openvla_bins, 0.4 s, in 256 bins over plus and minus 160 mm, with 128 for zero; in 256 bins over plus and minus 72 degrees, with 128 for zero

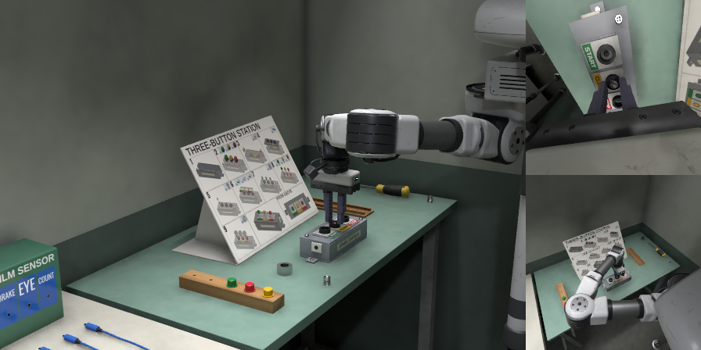R 175 103 1791, 2 96 28, -83 -14 54, 22. Camera 675, -1 -96 -28

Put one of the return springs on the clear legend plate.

128 120 125 128 128 128 69
